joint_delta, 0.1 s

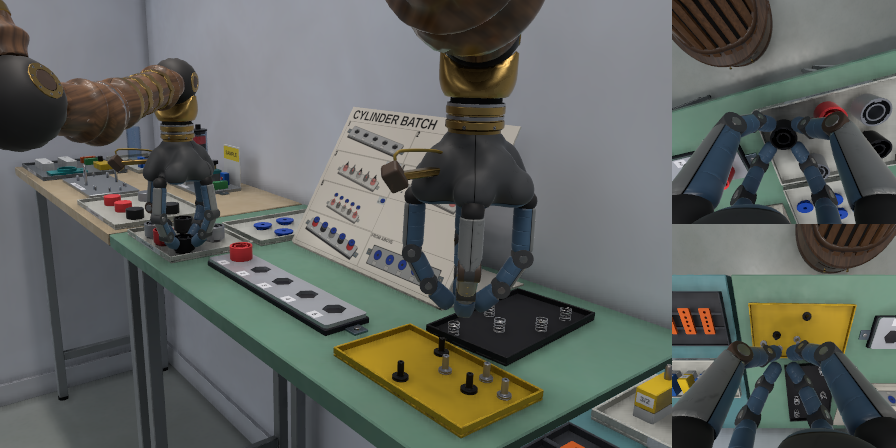R joints 81 61 -109 114 56 -86 -5, 519 -384 114, 0 0 -100, 71 70 0, 18, tips 0 -19 179, 18 0 178, 0 19 179, -18 0 178. L joints -81 37 116 116 -33 -96 -105, 471 266 37, 0 0 -100, -50 87 0, 38, tips 0 28 180, 29 0 179, 0 -29 179, -29 0 179. Torso joints 550. Base. Camera 11 -828 371, 58 77 -26, 80 -60 1

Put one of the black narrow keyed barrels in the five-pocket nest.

R500500500500500500500501t500499500i500500500m500500500r500500500 L500500500500500500500484t500496497i494500497m500507497r506500497 B500500500
